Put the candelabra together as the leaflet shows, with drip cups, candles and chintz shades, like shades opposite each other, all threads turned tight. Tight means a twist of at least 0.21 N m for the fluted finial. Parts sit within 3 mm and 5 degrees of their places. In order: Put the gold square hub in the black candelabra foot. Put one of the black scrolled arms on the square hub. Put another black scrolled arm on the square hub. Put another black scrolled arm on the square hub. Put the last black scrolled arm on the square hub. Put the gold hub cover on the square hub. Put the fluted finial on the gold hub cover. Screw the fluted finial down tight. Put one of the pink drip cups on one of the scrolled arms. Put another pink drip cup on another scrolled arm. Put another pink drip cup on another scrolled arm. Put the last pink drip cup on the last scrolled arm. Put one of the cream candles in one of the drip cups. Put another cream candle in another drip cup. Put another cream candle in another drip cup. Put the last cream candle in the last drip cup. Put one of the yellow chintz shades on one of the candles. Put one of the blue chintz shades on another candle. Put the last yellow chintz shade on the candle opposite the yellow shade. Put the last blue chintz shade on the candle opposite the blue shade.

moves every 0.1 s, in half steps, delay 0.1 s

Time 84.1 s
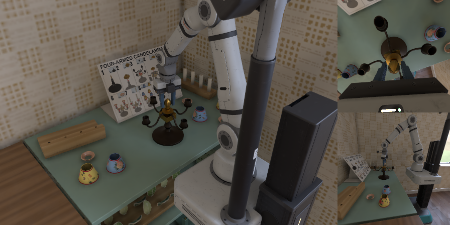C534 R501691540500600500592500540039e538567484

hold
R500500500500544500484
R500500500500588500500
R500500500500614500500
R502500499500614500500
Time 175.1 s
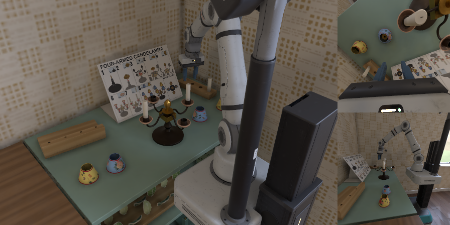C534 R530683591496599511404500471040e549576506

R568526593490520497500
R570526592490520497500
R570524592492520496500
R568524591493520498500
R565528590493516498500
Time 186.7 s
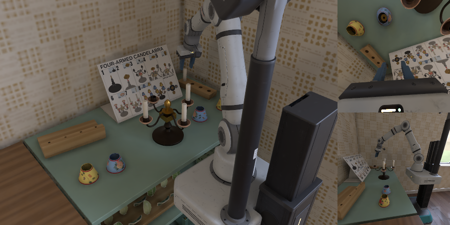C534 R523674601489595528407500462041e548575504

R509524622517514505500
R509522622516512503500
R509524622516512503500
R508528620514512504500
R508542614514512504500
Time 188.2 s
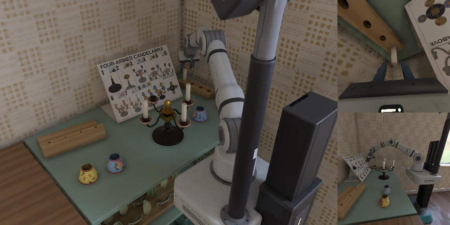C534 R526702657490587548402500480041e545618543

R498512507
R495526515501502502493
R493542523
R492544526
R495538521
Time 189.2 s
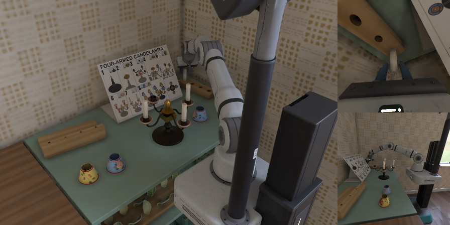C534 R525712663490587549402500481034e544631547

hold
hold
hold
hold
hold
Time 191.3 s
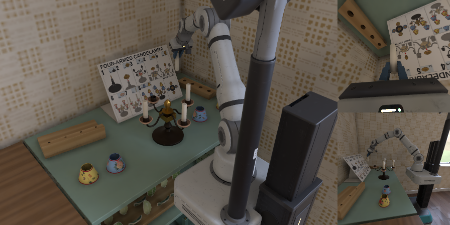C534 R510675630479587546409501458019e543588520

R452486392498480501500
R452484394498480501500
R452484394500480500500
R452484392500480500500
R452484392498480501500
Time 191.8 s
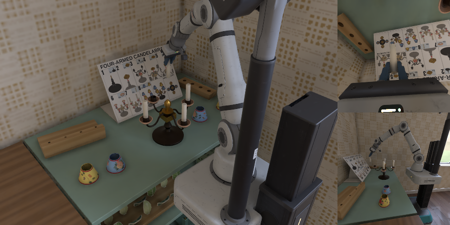C534 R500671606472586542417500444019e542577506

R452486394498480501500
R452486394498482501500
R452488394500484500500
R454490393500486500500
R459502406498488501500
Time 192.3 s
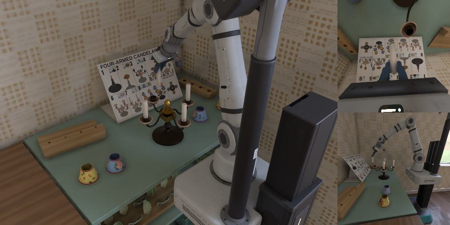C534 R487668576466586537427500432019e543567485

R467514425
R480522454
R490522478
R498514494500498500500
R500506500
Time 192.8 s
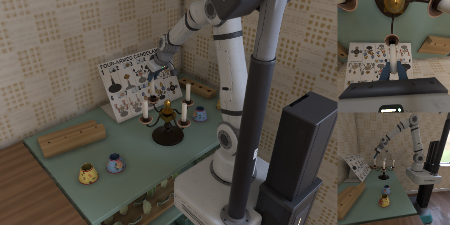C534 R482672565465587535429500429019e543565480

hold
hold
R502502499
R504504499
R506506498
R504508499
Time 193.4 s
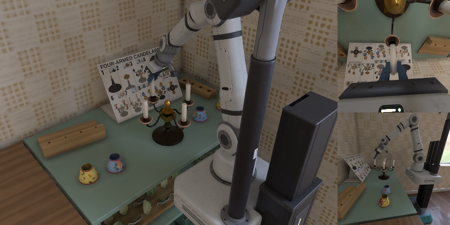C534 R483673565464587535430500429019e543565481

R502512499
R500512500
R500512500
R500510500
R499510498
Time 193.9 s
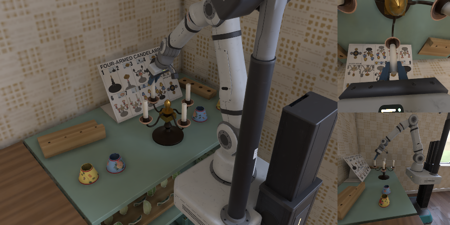C534 R483675565464587535430500429019e542566482

R500510500
R500512500
R500512500
R500512500
R500510500
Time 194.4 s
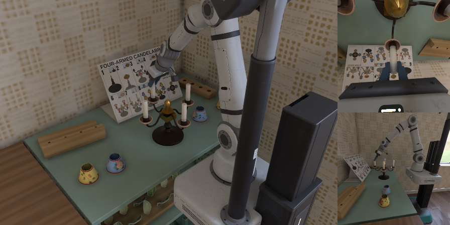C534 R483678565464587535430500429019e541567484

R500510500
R500510500
R500508500
hold
R502502499
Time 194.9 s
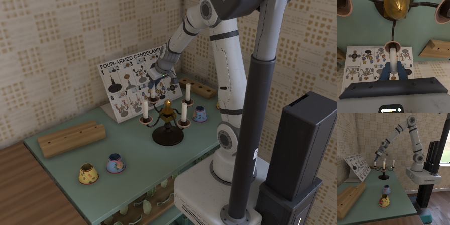C534 R483681565464587535430500429019e540567485

hold
hold
R500500500500500500510
R500500500500500500514
hold
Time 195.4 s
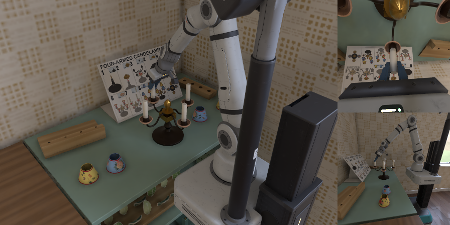C534 R483681565464586535430500429023e540567485

hold
hold
R501496497
R509476490
R514454478500500500540
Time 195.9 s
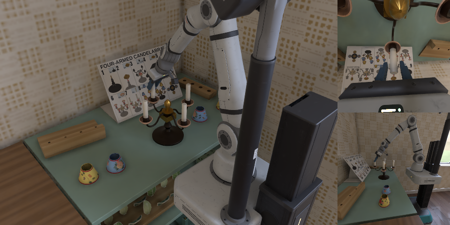C534 R483681565464587535430500429033e540567485

R501438460499498498500
R477442440497496497500
R453468425496490495500
R438498414494484494500
R430522410490480491500
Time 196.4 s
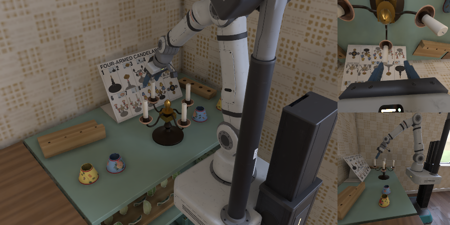C534 R479669551465588532433500426066e545563472

R428530409489476487500
R430530408489474487500
R430530408489472487500
R430530410491472486500
R429530411491474486500
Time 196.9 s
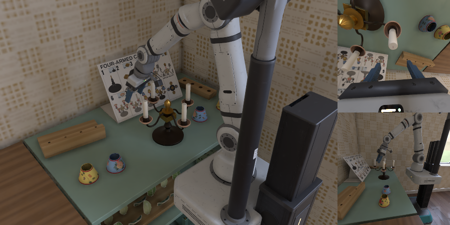C534 R463675530469593519448500415073e538564471

R430530410491474486500
R430528410493474486500
R433528411495472485500
R433530411495474485500
R433530411495474485500
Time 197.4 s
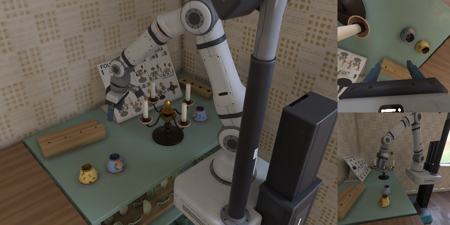C534 R445684506480598507471501404073e521569470

R431530412495474485500
R432530414495474485500
R434534415497474484500
R439548422497476486500
R447566432500478487500
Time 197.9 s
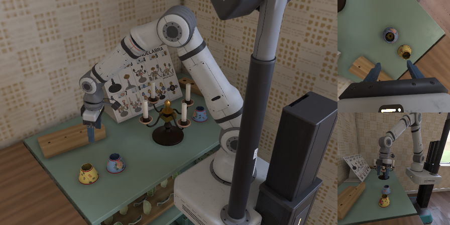C534 R430691486492600501491500400073e507576467

R462582452499484490500
R477586470500488494500
R489572487499494496500
R496550495
R499526498
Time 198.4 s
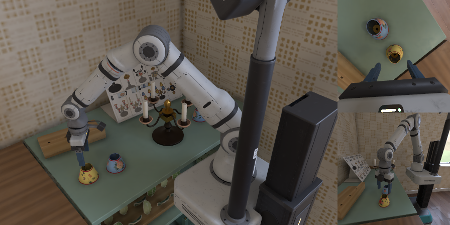C534 R421710475501600500504500400073e489590464

hold
hold
hold
R504522499500500500490
R508544497
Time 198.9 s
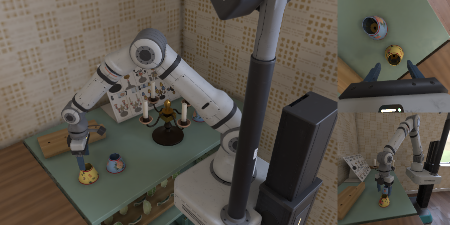C534 R421713475500600500504500400073e489590464

R508554497500498500500
R502542499
R500526500
hold
hold
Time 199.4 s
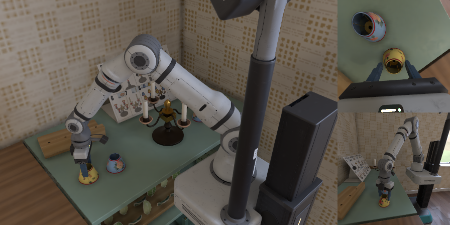C534 R422723474500600500505500400063e484595464

R500498500500500500487
hold
hold
hold
R500496500
R502476499
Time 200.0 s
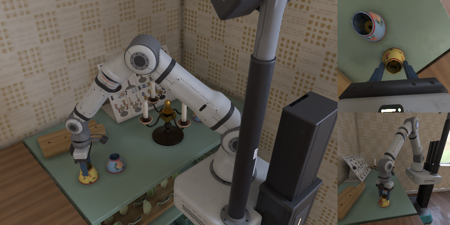C534 R422723474500600500505500400053e484595464

R505450502500502500500
R514420510501506502500
R524404519500512500500
R536400532500518500500
R549406542500522500500
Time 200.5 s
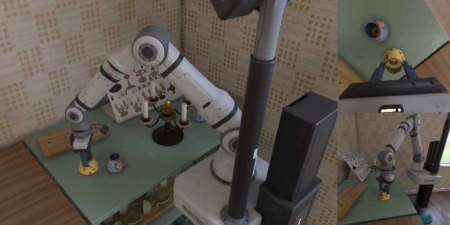C534 R424709476500600500501500400053e492587464

R560416551500524500500
R567422557500526500500
R569426559499526498500
R570428560499526498500
R570428560499526498500
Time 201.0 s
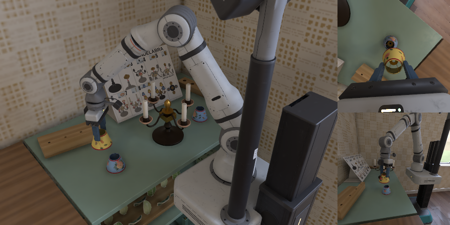C534 R439688489499600500480499402053e511574467

R570428560500526500500
R572428560500526500500
R570428560502526499500
R570428560501526497500
R569430559501526497500
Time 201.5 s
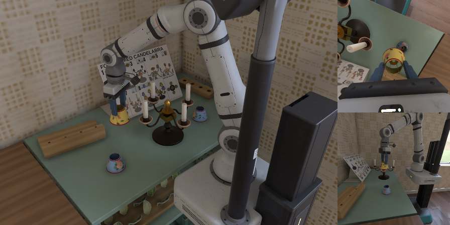C534 R456670504499600499459499409053e529566468

R570430560500526500500
R570436560500522500500
R569462559500518500500
R560496551501512497500
R539522533
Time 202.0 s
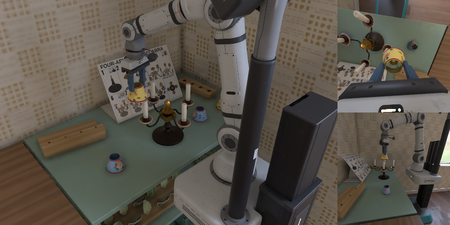C534 R473654519499600499441499419053e543562466

R516530516
R503522503500500500500
hold
hold
hold
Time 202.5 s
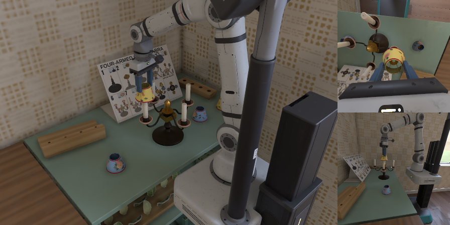C534 R478659524500600499439499421053e543563468

hold
R498502501
R496504501
R496508501
R498508501
R500510500
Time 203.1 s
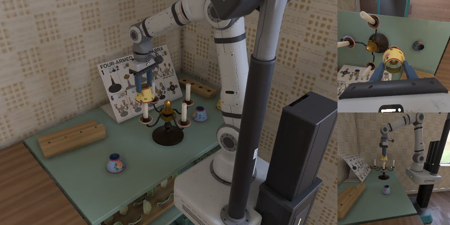C534 R478660524500600499439499421053e542563468

R500510500
R500512500
R500510500
R500510500
R500508500
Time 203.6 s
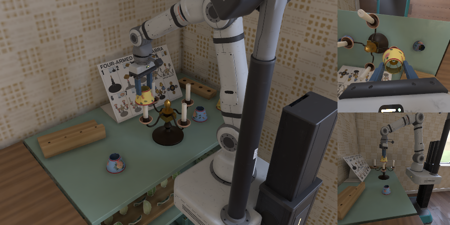C534 R478663524500600499439499421053e541563469

R500510500
R500510500
R502510499
R502510499
R500510500
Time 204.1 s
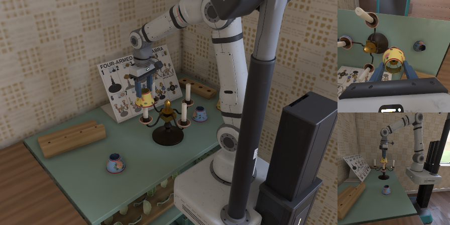C534 R478665524500600499439499421053e540563470

R500510500
R500508500
hold
hold
R500500500500500500510
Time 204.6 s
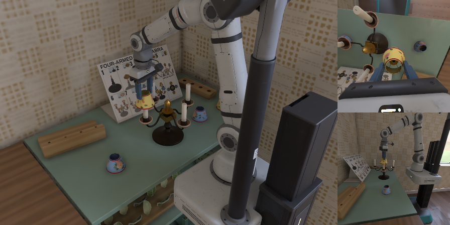C534 R478667524500600500439500421053e540564470

R498500501500500500514
hold
hold
hold
R502496499
R502482499
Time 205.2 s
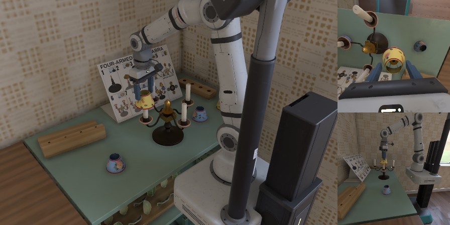C534 R478667524500600500439500421067e539564470

R505462502500500500507
R519442517500502500500
R539436533500506500500
R563456552500510500500
R581486563500512500500
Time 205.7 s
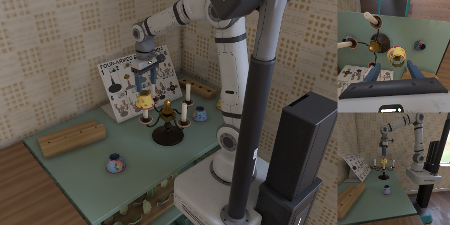C534 R483656528500600499437499422074e545562468

R588508571500516500500
R589516573502520499500
R589520573501524497500
R589520573501524497500
R590520575499522498500
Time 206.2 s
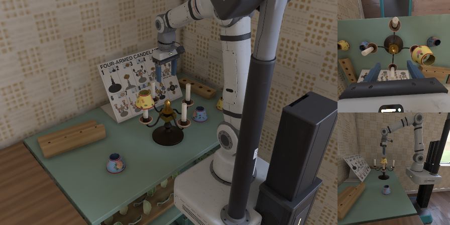C534 R502658544499600500427499432074e548562472

R589520573500522500500
R589520573502522499500
R588520571502524499500
R588524571501524497500
R583536568499524498500
